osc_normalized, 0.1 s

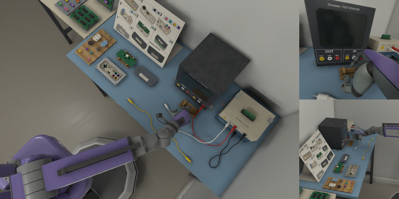R 664 -213 56, 46 40 -79, 82 -52 22, 9, tips 17 28 104, 18 68 105, 6 36 87, -9 31 79, -18 33 70. Base. Camera 370 -277 1056, 22 21 -95, 64 -77 -2

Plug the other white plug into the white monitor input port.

[-0.036, 0.029, -0.011, 0.029, 0.090, 0.071, 0.81, 0.000, 0.000, 0.000, 0.000, 0.000, 0.000, 0.000, 0.000, 0.000, 0.000, 0.000, 0.000, 0.000, 0.000, 0.000, 0.000, 0.000, 0.000]
